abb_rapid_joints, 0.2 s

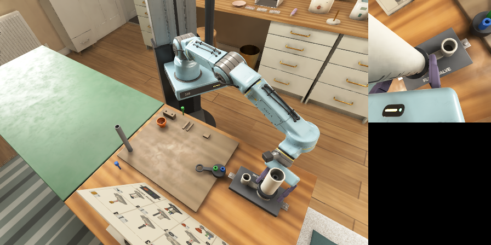R joints -5 71 23 44 -106 95 -99, 798 9 58, 26 -75 -61, -95 -32 0, 69. Torso joints 476. Camera 978 -270 701, -62 14 -77, 31 95 -8
MoveAbsJ [-4.9,71.3,23.1,44.3,-105.8,94.7,-98.5], vmax, fine, tool0;
g_MoveTo 68.8;
Set_torso [476.3];

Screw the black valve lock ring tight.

MoveAbsJ [-5.1,71.0,23.1,44.6,-105.8,94.7,-98.3], vmax, fine, tool0;
